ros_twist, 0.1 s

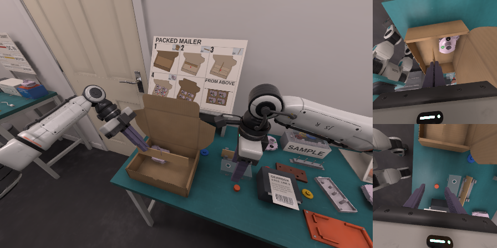R 408 -164 160, 0 0 -100, 95 -30 0, 63. L 515 175 140, -18 -56 -81, 95 -30 0, 2. Base. Head 0 39. Camera 155 1 563, 77 1 -64, 1 -100 0

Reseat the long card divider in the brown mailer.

right_twist: {linear: {x: 0.161, y: -0.146, z: -0.031}, angular: {x: 0.00, y: 0.00, z: 0.00}}
right_gripper: {position: 0.049}
left_twist: {linear: {x: 0.053, y: -0.019, z: -0.092}, angular: {x: -0.01, y: 0.00, z: -0.04}}
left_gripper: {position: 0.000}
cmd_vel: {linear: {x: 0.000, y: 0.000}, angular: {z: 0.00}}
head: {pan: 0.00, tilt: 0.00}
